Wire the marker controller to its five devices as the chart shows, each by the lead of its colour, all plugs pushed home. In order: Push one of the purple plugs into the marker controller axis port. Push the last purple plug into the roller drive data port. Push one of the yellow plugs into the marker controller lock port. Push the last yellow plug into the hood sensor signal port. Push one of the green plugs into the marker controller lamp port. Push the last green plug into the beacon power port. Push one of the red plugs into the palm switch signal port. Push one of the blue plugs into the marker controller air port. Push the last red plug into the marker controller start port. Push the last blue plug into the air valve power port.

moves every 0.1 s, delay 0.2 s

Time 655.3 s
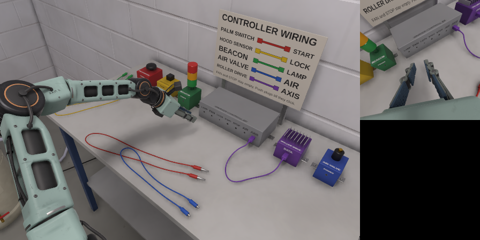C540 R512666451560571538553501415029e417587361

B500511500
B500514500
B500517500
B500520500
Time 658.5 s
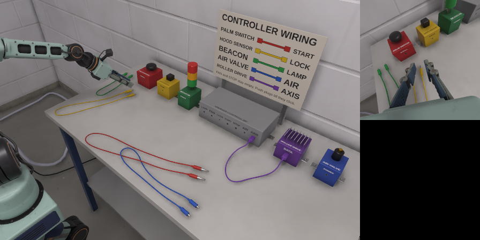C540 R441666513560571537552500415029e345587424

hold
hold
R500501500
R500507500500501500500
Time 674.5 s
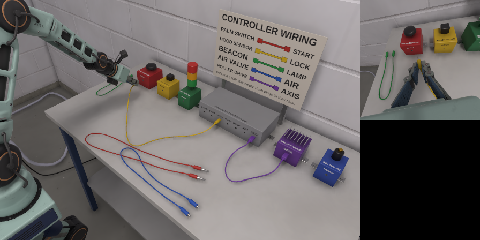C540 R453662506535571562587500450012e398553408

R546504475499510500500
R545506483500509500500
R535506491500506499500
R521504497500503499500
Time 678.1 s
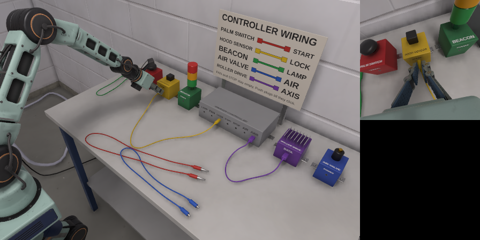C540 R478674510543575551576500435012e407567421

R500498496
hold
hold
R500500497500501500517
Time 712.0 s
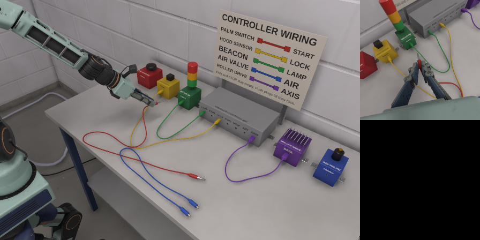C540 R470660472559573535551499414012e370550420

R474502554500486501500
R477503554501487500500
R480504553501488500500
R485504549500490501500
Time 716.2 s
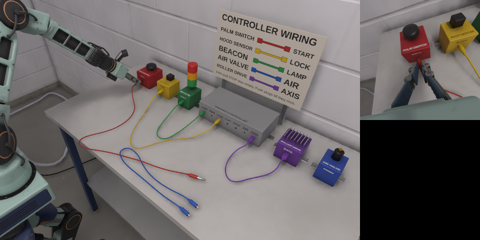C540 R449674530544573551576500435012e384565438

R514499513
R510499509
hold
R505499503
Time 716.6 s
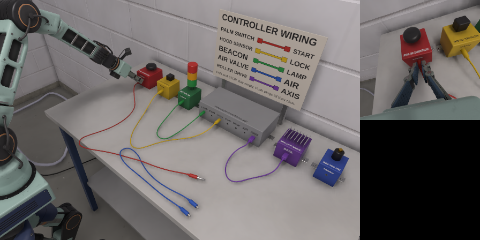C540 R451674532544574551576500435012e392566437

R502499499
R501499498
hold
hold
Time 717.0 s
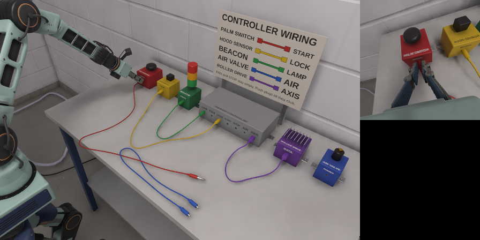C540 R452674532544573552576501435012e388566438

R501499499500501499517
hold
hold
hold
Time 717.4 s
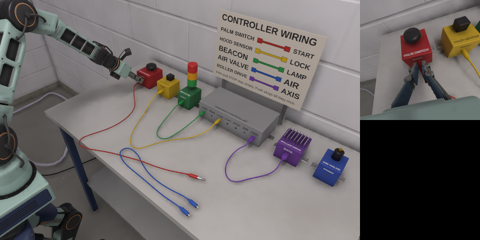C540 R452673532545573552576500435018e386566438

hold
R500500500
R500500500
hold
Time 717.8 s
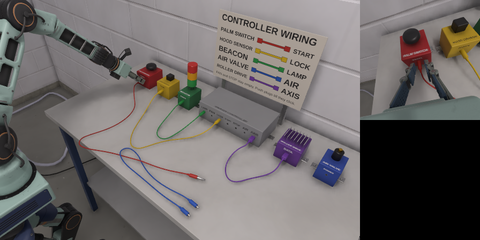C540 R452673532545572552576500435029e386566438

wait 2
R498496497
R495491494
R491483487500503500500
R489480480500508500500
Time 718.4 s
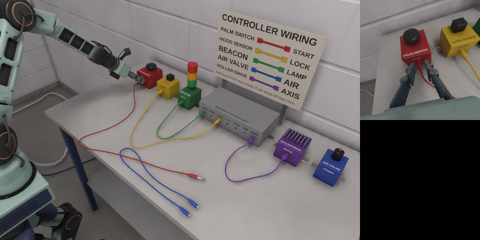C540 R451671531545572552576500435029e385564437

R489479472500515500500
R489481464499521500500
R491485459499525500500e484486484
R493490458499526500500
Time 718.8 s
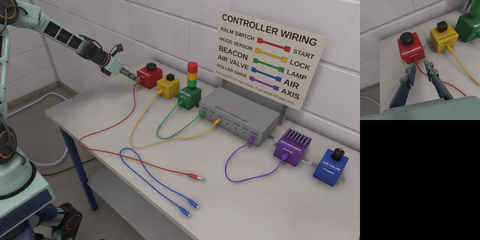C540 R446663519555573542561500421029e377556429

R495494457499527500500
R496496458500526500500
R497499457500527500500
R498501457499527500500
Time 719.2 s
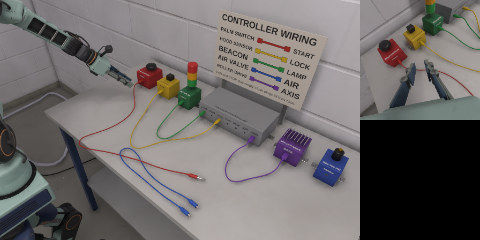C540 R444659500566573519526501404029e371553425

R500503456499527500500
R500504456499526500500
R501505454499526500500
R501506452499527500500
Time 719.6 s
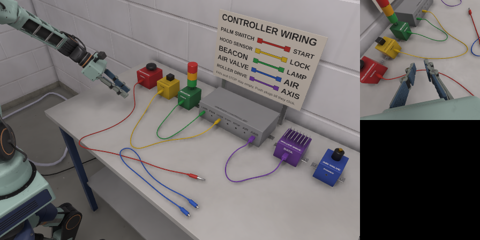C540 R443660481568573492488501401029e369553425

R502508449500527500500
R502509445500526500500
R502508444500523501500
R502507448499519501500
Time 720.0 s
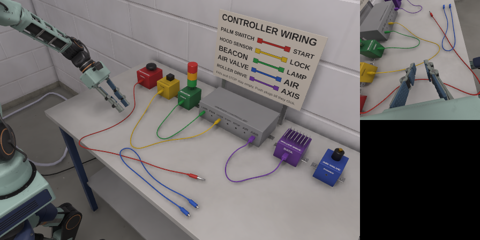C540 R444663459559573467450501413029e371554426

R502505460499513500500
R501503476500508500500
R499502487500504500500
R500501492499502500500
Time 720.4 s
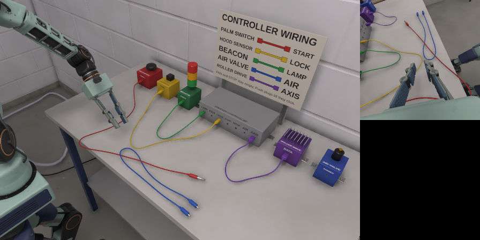C540 R445666441551574455433500426029e373552423

hold
R500500499
hold
hold
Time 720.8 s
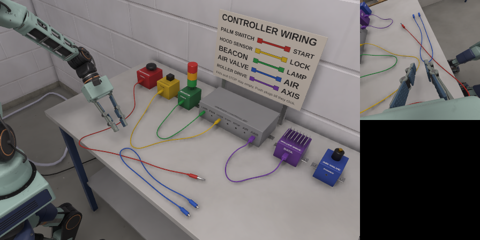C540 R445666439550573453432500427029e373552423

hold
B500498500
B499495500
B498491500
B498488500
B498485500
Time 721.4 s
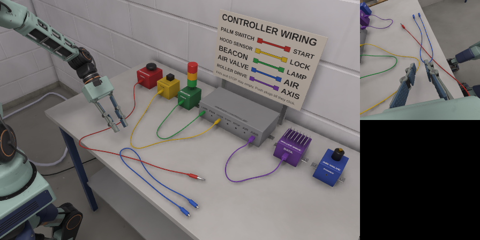C540 R446666437550573453432500427029e375552422

B497482500
B496479500
B496476500
B496473500
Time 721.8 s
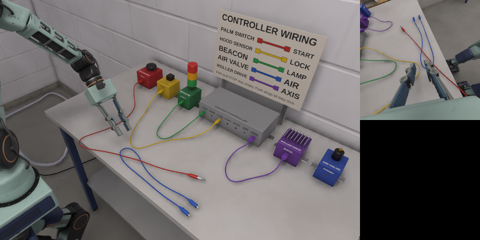C540 R451666431550573453432500427029e380552416

B495471499
B494469499
B494468500
B494465500
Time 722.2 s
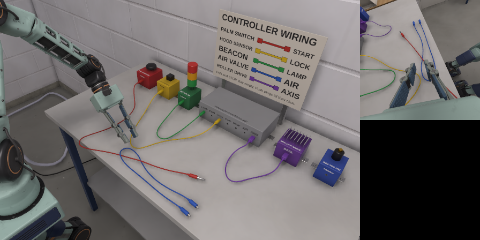C540 R459666421550573453432500427029e388552406

B494463500
B494463500
B494462500
B494461500
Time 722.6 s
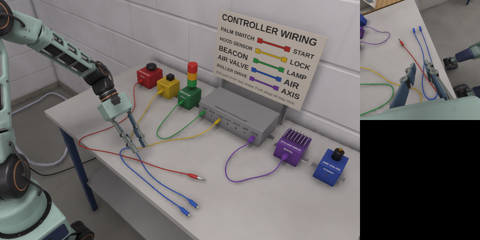C540 R469666409550573453432500427029e398552393

B493462500
B493462499
B493462499
B494463500
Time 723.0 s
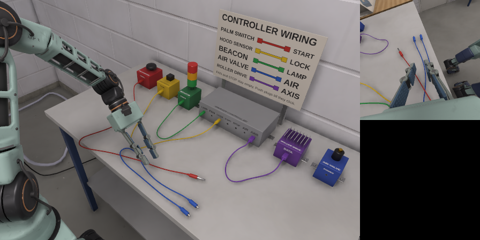C540 R480666395550573453432500427029e409552380

B494463500
B494464500
B494467500
B495469500
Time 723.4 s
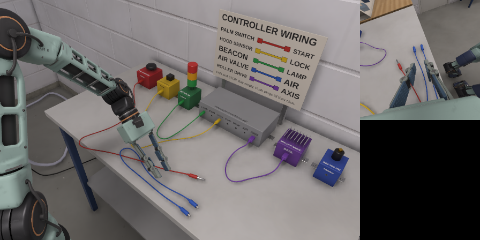C540 R491666382550573453432500427029e419552367

B495470500
B496473500
B496476499
B496479499
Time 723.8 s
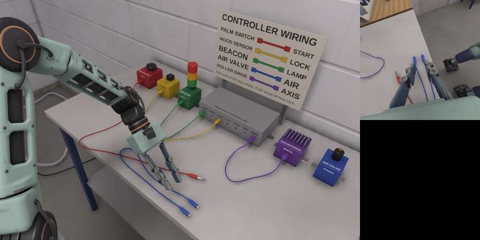C540 R499666372550573453432500427029e427552357

B497481500
B497484500
B498488500
B499491500
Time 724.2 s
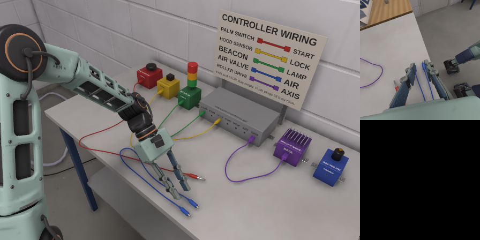C540 R505666365549573453432500427029e433552350

B499494500
hold
hold
hold
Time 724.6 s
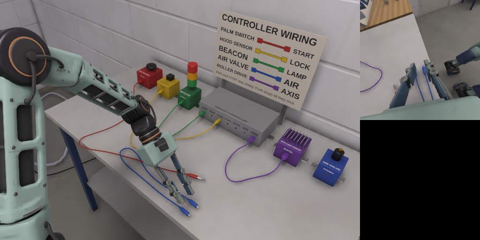C540 R506666363549573453432500427029e435552348

hold
hold
R498507500
R497514500
R496521501
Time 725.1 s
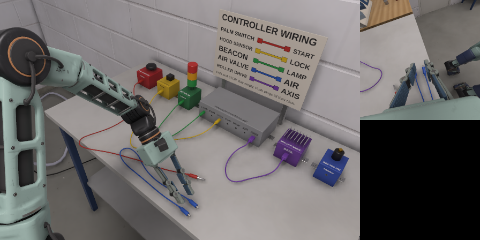C540 R506666363550573453432500427029e434552349

R495526501500501500500
R496525500
R498520500
R499514500
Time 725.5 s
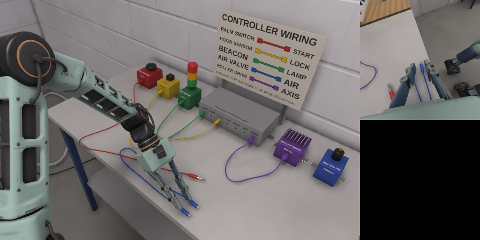C540 R504676363549573452431500428029e433558356

R500510500
R500506500
R500503500
hold
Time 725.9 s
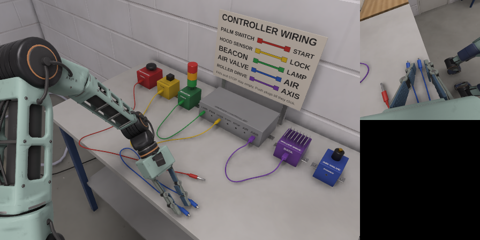C540 R504682363549573452431500428029e433561359

hold
hold
R501502499
R502503498
R502503498
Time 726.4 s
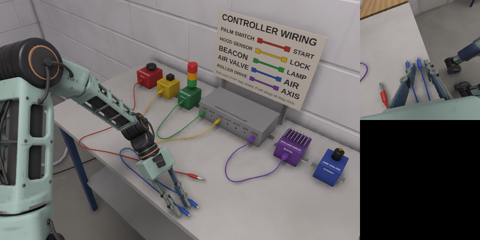C540 R504683363549573453431500428029e433561359

hold
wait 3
R502501498500500500490
R502500498500500500490
R502500498500500500490
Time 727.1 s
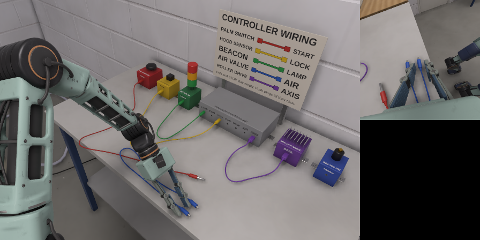C540 R504683363549573453431500428028e434561359

R500500500500500500480
R500500500
hold
hold
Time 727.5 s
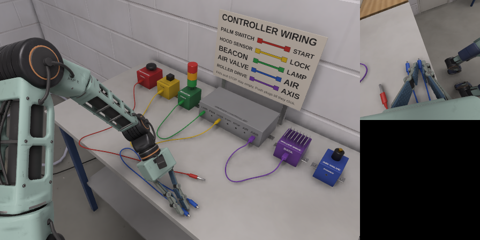C540 R505683363549573453431500428012e434561359

R500494501
R502486502500499500500
R508475509500498500500
R515468518500495500500
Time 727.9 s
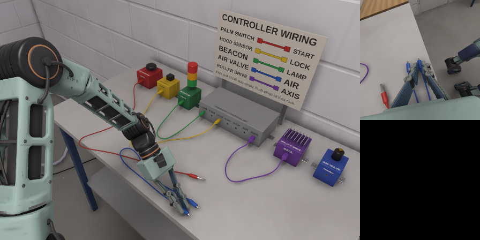C540 R505680363549573453432500427012e434559357

R524467528500490500500
R531470536500486500500
R534476541499481499500
R535483542500476499500
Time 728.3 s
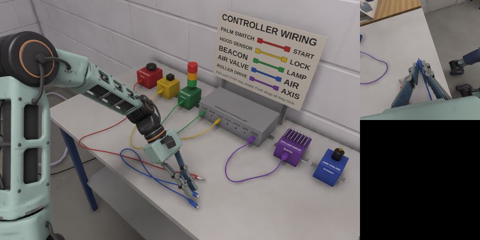C540 R514666375555574461442500419012e437555352

R533489539500474499500
R530493534501474500500
R527496532501473500500
R526498530501472500500
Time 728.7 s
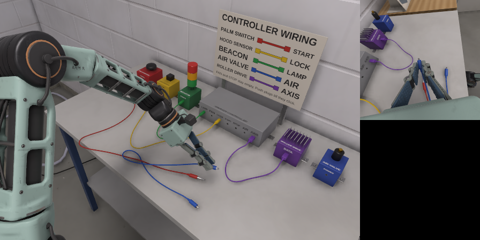C540 R529660392565574482474499403012e440554351

R524500528501473500500
R523500527501473500500
R523501526501473500500
R523502526501472500500
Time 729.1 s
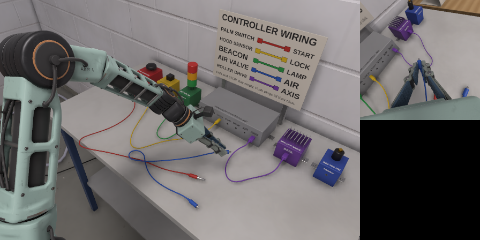C540 R540659404567574509514499401012e446553349

R523504527500472501500
R522505526500474501500
R523504525501476500500
R521504524501479501500
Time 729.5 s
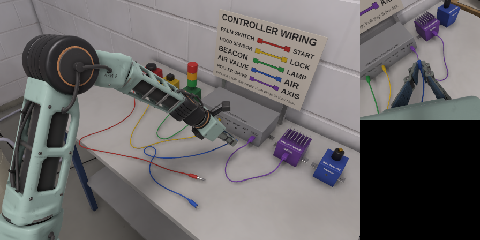C540 R550660416558574534552499414012e461553345

R519503522501482501500
R515501517502487500500
R510501513502491500500
R506501509501494501500
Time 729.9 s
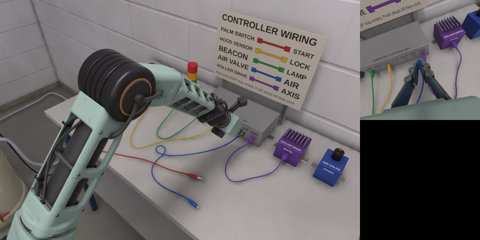C540 R559661425547574548572499431012e483558335

R504501504
hold
hold
hold
